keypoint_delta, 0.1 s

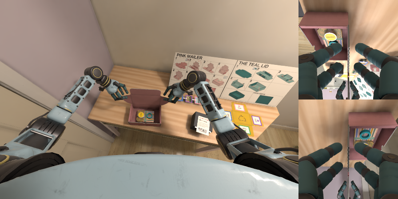R 115 591 356, -50 87 3, -6 0 -100, 18, tips 19 -17 131, 19 18 131, -19 18 131, -19 -17 131. L -161 591 371, 50 86 -3, 6 0 100, 20, tips 19 18 131, 19 -18 131, -19 -18 131, -19 18 131. Base. Head 0 60. Camera 775, 0 87 50, 100 0 0

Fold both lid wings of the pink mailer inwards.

R492516500499499491500499509t500505500i500495500m500496500r500505500 L509515499499499493500500508t500496500i500504500m500505500r500495500 B500500500
